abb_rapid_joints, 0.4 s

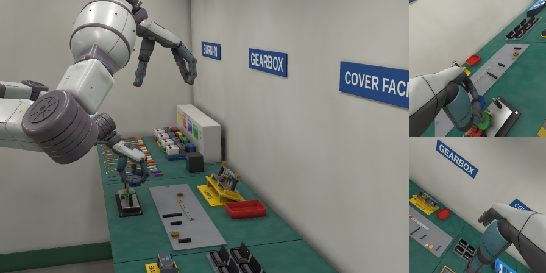R joints 111 60 -48 117 -104 104 -131, 630 -289 539, 0 0 -100, 100 0 0, 119, tips 21 -14 152, 30 130 154, 6 130 155. L joints 96 63 -92 124 45 -49 50, 626 174 99, 3 -5 -100, -90 44 -5, 0, tips 24 -42 133, 27 -70 136, 9 -56 79. Torso joints 474. Base. Camera 266 -1655 691, 32 92 -22, 94 -34 -2
T_ROB_R: MoveAbsJ [111.5,59.6,-47.7,117.1,-103.8,104.4,-131.2], vmax, fine, tool0;
T_ROB_R: g_MoveTo 119.0;
T_ROB_R: Set_thumb [21.3,-13.6,151.9];
T_ROB_R: Set_index [30.0,129.6,153.6];
T_ROB_R: Set_middle [5.7,130.3,154.5];
T_ROB_L: MoveAbsJ [96.1,63.4,-92.1,124.5,44.5,-49.3,50.1], vmax, fine, tool0;
T_ROB_L: g_MoveTo 0.2;
T_ROB_L: Set_thumb [24.0,-42.5,133.2];
T_ROB_L: Set_index [27.2,-70.3,135.7];
T_ROB_L: Set_middle [8.9,-55.9,79.0];
Set_torso [473.6];
Set_base [0.0,0.0,0.0];

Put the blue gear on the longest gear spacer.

T_ROB_R: MoveAbsJ [111.5,59.5,-47.7,117.1,-103.8,104.4,-131.2], vmax, fine, tool0;
T_ROB_L: MoveAbsJ [94.8,64.1,-91.8,127.5,42.3,-51.2,52.4], vmax, fine, tool0;
T_ROB_L: g_MoveTo 0.0;
T_ROB_L: Set_thumb [25.0,-48.0,130.7];
T_ROB_L: Set_index [28.0,-64.3,132.4];
T_ROB_L: Set_middle [9.0,-56.1,78.8];
Set_base [0.1,0.1,0.0];
